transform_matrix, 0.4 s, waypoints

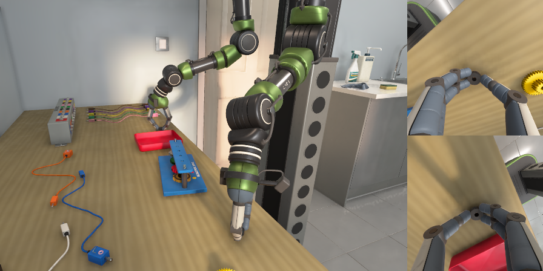R 378 -281 22, -5 3 -100, -88 47 6, 15, tips 0 -16 144, 12 16 146, -12 16 146. L 402 442 21, -3 -4 -100, 63 78 -5, 15, tips 0 17 145, 12 -15 146, -12 -16 146. Base. Camera 649 807 374, -38 -86 -33, -92 40 2
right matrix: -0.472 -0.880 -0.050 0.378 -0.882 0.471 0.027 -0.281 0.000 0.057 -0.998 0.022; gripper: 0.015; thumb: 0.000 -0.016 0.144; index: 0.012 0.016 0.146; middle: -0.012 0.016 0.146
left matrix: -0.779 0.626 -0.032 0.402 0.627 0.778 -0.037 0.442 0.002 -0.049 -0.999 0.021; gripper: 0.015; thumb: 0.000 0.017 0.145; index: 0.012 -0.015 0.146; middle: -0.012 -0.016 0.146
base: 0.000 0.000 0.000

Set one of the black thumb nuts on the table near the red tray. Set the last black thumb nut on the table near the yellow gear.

right matrix: -0.471 -0.881 -0.049 0.377 -0.882 0.471 0.026 -0.282 0.000 0.056 -0.998 0.018; gripper: 0.000; thumb: 0.000 -0.002 0.139; index: 0.012 0.005 0.142; middle: -0.012 0.003 0.142
left matrix: -0.780 0.626 -0.031 0.402 0.626 0.779 -0.036 0.442 0.002 -0.047 -0.999 0.019; gripper: 0.000; thumb: 0.000 0.007 0.141; index: 0.012 -0.007 0.143; middle: -0.012 -0.007 0.143
